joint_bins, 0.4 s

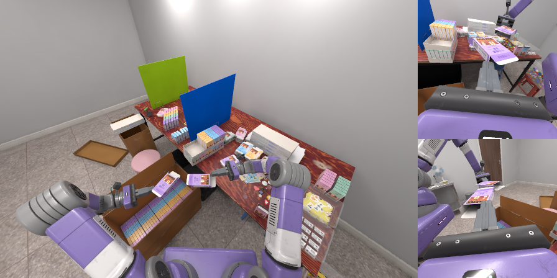R joints 3 51 -9 94 65 92 34, 446 -14 259, -23 97 0, 97 23 1, 0. L joints 38 30 -19 114 61 88 20, 365 293 229, 44 -88 -18, -89 -45 -1, 0. Torso joints 201. Camera 52 2 894, 72 2 -70, 3 -100 0

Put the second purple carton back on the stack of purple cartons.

150 131 121 100 98 169 134 0 101 133 146 140 161 94 128 0 129
